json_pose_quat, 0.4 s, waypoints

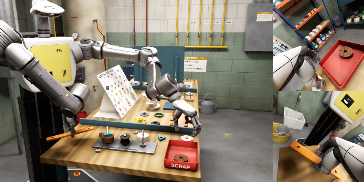R 425 -79 854, 0 0 -100, -98 20 0, 23, tips 15 31 134, 26 69 135, 7 70 135, -11 47 60. L 802 282 864, 1 0 -100, -97 -24 -1, 67, tips 12 -9 134, 26 -93 135, 6 -93 136, -11 -43 71. Base. Camera 1366 -557 1324, -70 67 -26, 69 72 -1
{"right": {"position": [0.425, -0.079, 0.854], "rotation": [0.002, 0.632, -0.775, 0.000], "gripper": 0.023, "thumb": [0.015, 0.031, 0.134], "index": [0.026, 0.069, 0.135], "middle": [0.007, 0.070, 0.135], "ring": [-0.011, 0.047, 0.060]}, "left": {"position": [0.802, 0.282, 0.864], "rotation": [0.002, -0.788, 0.615, -0.004], "gripper": 0.067, "thumb": [0.012, -0.009, 0.134], "index": [0.026, -0.093, 0.135], "middle": [0.006, -0.093, 0.136], "ring": [-0.011, -0.043, 0.071]}, "base": [0.000, 0.000, 0.000]}

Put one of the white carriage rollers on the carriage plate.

{"right": {"gripper": 0.008, "thumb": [0.015, 0.051, 0.128], "index": [0.025, 0.059, 0.132], "middle": [0.006, 0.060, 0.131], "ring": [-0.011, 0.046, 0.061]}, "left": {"position": [0.777, 0.331, 0.857], "rotation": [-0.002, -0.804, 0.595, -0.001], "ring": [-0.011, -0.043, 0.072]}}
